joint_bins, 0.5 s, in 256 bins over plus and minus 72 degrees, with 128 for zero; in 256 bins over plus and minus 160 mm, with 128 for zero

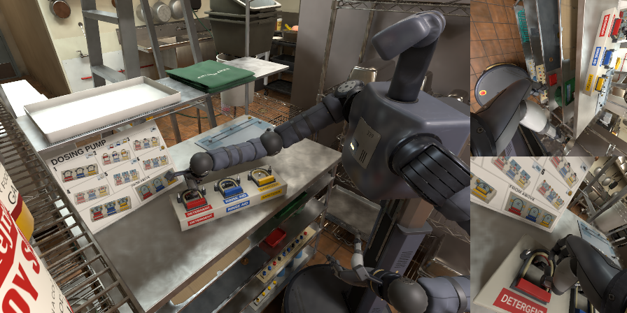R joints 57 0 -46 58 0 -108 95, 659 -125 83, 0 -1 -100, 39 -92 1, 7, tips 18 31 106, 18 60 107, 7 45 63, -10 43 56, -22 42 51. L joints -53 23 28 138 91 -79 61, 194 176 101, -13 -99 -5, -51 3 86, 96, tips 15 12 123, 21 -106 124, 4 -106 125, -13 -107 122, -28 -104 102. Torso joints 780. Base. Camera 531 670 771, -4 -83 -56, -100 6 -1

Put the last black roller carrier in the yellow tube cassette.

122 162 117 173 151 117 133 16 128 130 128 128 129 128 128 127 136 128 126 136 127 128 133 128 128 128 128 128 128 128 255 128 128 128 128 128 128 128 128 128 128 128 128 128 128 128 129 128 128 128
